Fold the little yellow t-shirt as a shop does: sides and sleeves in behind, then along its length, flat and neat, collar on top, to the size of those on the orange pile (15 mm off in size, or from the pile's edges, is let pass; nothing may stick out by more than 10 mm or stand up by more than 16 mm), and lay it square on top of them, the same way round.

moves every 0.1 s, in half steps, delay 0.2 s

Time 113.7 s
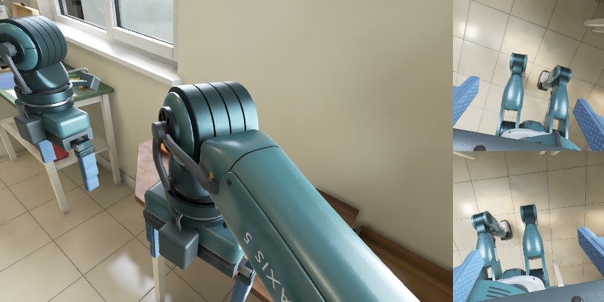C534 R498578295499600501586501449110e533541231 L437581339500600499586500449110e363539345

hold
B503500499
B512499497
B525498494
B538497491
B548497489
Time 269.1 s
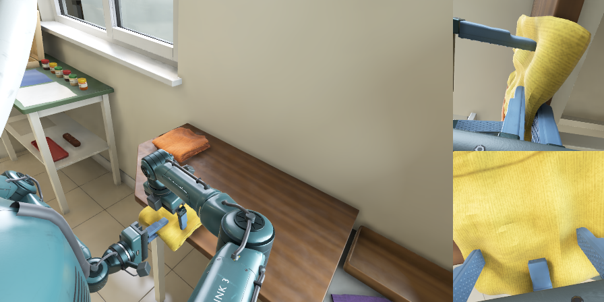C534 R475651381510599514580500440107e516587315 L471652375560505580497600496008e378625367

hold
hold
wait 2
R501494499500498500497
R501482499500494500500
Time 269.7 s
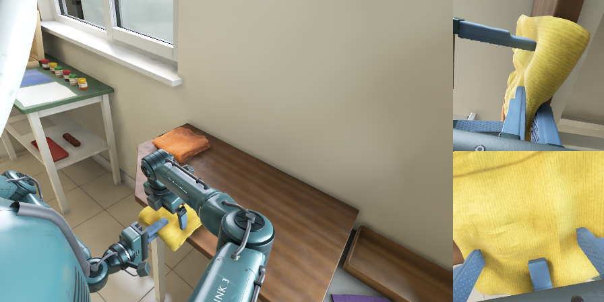C534 R475651381510599514580500440107e516587315 L471652375560505580497600496008e378625367

R504470499500490500497
R510462499499490499500
R516460497499490499497
R519458494499488499500
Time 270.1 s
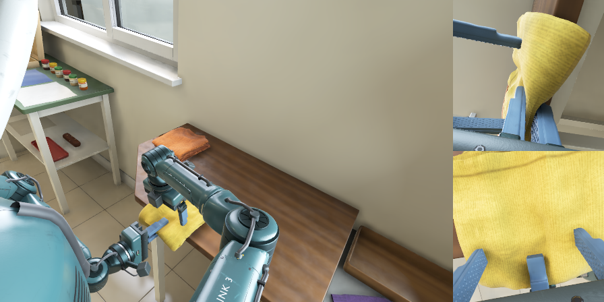C534 R476645380510599514584499445102e518584315 L471652375560505580497600496008e378625367

R525458489499486499497
R533458486497486497500
R542460478497484497497
R550462474499484499500e548470476
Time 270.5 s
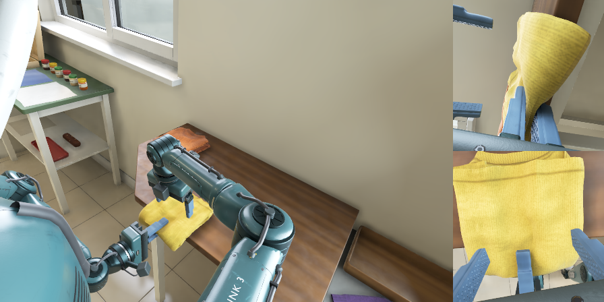C534 R481637378510599514588497453096e523579313 L471652375560505580497600496008e378625367

R559466466499484499497
R565468461497484497500
R572472455497484497497
R578476449497484497500
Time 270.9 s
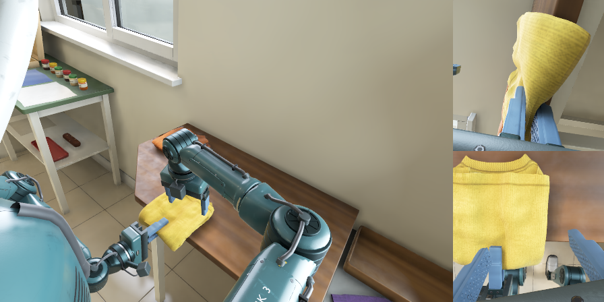C534 R492629371510599514593496464090e535574306 L471652375560505580497600496008e378625367

R584482441497484497497
R586486437499486499500
R586488434499486499497e563488417
R586492434497486497500
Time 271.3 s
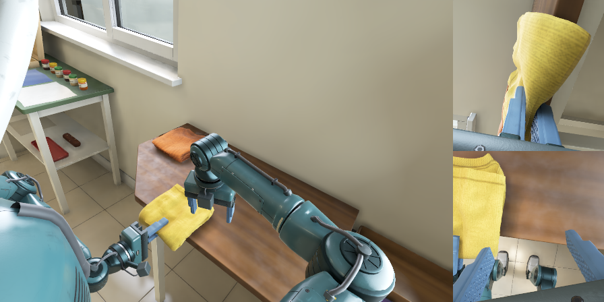C534 R509625359510598514597494475084e549573292 L471652375560505580497600496008e378625367

R582494435497488497497
R579498435499490499500
R571498439499492499497
R561498448499492499500
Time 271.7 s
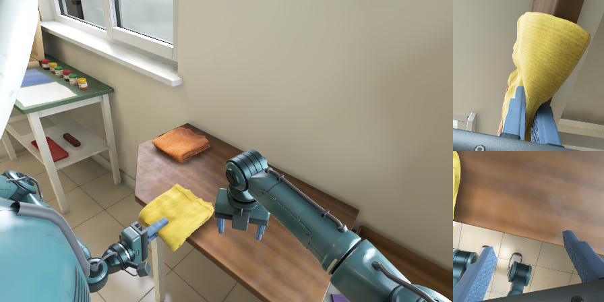C534 R526623345510598514598492484078e559571273 L471652375560505580497600496008e378625367

R534500469497496500497
R512500489
R500500500499500499497
hold
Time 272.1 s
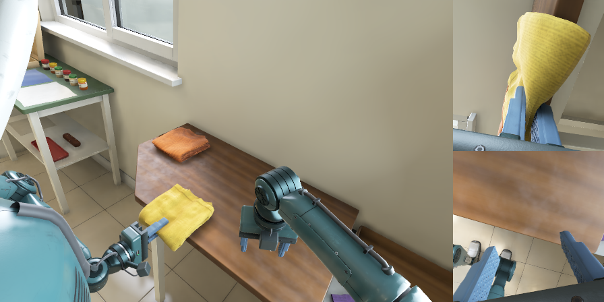C534 R535623338510599514599492487072e562572263 L471652375560505580497600496008e378625367

R500500500500500500497
hold
R501500501500500500497
hold
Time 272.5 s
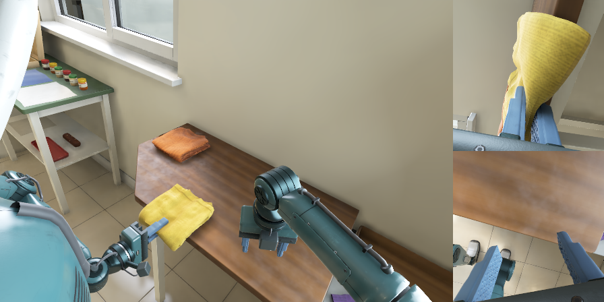C534 R535623338510599514599492487066e562572263 L471652375560505580497600496008e378625367

R500500500500500500497
L500498500499500501500
R500500500500500500497 L501494501494500503500
L500488503493500504500
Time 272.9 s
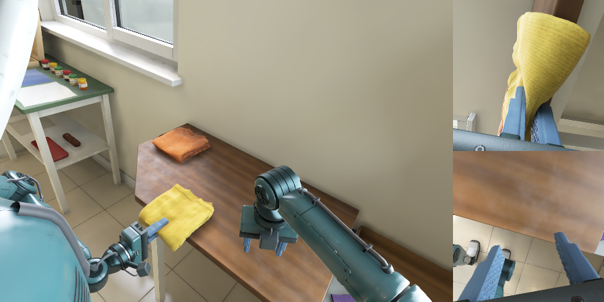C534 R535623338510599514599492488060e562572263 L471652375560505580497600496008e378625367

L500486503491500505500
L500484503491500508500
L501482501490500509500
L501478501487500509500
